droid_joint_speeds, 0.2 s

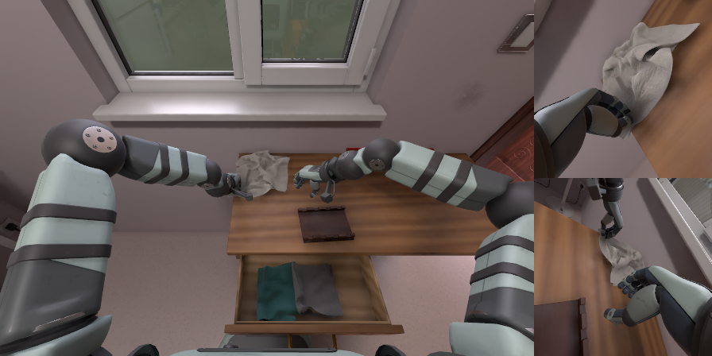R joints 96 46 81 104 49 4 -78, 522 -123 891, -1 1 -100, 70 71 0, 40, tips 12 13 104, 17 65 105, 3 66 105, -10 66 102. L joints 114 12 33 97 27 20 -15, 570 111 812, 2 0 -100, -99 10 -2, 0, tips 14 -39 102, 18 -50 105, 3 -48 104, -11 -46 102. Torso joints 691. Base. Head 0 50. Camera 131 -1 1420, 64 0 -77, 0 -100 0

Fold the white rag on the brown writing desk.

[0.00, 0.00, 0.00, 0.00, 0.00, 0.00, 0.00, 0.51, 0.000, 0.000, 0.000, 0.000, 0.000, 0.000, 0.000, 0.000, 0.000, 0.000, 0.000, 0.000, 0.00, 0.00, 0.00, 0.00, 0.00, 0.00, 0.00, 1.00, 0.000, 0.000, 0.000, -0.003, 0.005, -0.003, 0.000, 0.000, 0.000, 0.000, 0.005, 0.000, 0.000, 0.000, 0.000, 0.00, 0.00, 0.00]
